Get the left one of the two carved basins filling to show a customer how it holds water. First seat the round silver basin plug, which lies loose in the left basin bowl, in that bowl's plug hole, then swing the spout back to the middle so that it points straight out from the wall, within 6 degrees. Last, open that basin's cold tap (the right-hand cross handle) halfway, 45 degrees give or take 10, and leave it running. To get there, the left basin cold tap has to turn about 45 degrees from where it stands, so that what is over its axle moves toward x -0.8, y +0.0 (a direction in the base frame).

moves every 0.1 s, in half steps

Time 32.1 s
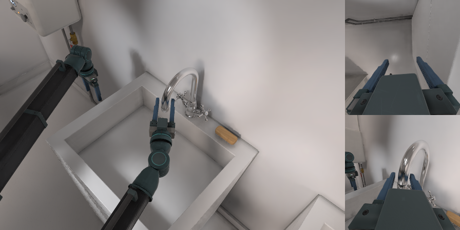C552 R499678404506500600600500494049e482678320 L410741465500600500573500432080e405678440

hold
hold
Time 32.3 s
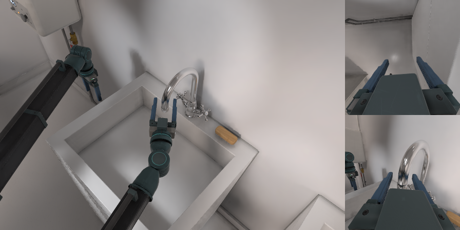C552 R499678404506500600600500494056e482678320 L410741465500600500573500432080e405678440

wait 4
R501496496
hold
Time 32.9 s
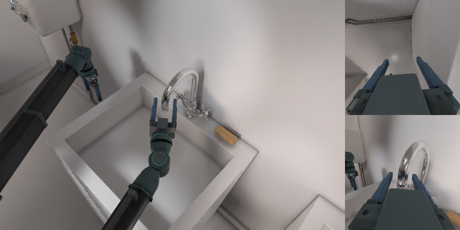C552 R499678404506500600600500494056e483678320 L410741465500600500573500432080e405678440

hold
hold
R499508496494496502500
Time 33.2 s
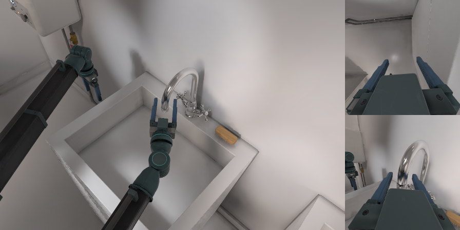C552 R499678404506500600600500494056e483678319 L410741465500600500573500432080e405678440

R497524497486492504500
R498540492479488508500
